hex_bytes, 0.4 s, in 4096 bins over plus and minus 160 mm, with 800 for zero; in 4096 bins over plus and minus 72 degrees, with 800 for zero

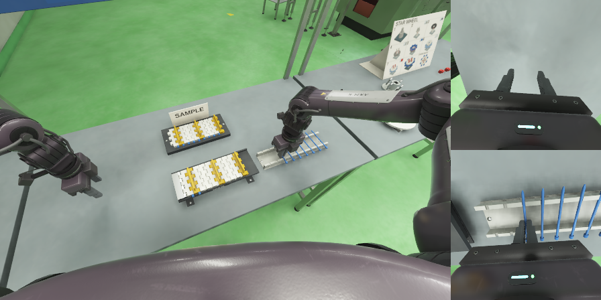R 239 634 412, 1 100 0, 93 0 37, 3. L -423 555 232, 0 100 0, -40 0 92, 50. Base. Camera 666, 0 83 56, 100 0 0

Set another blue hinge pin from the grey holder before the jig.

71D7E0706800800800FFF8008008008008008008C2800800800
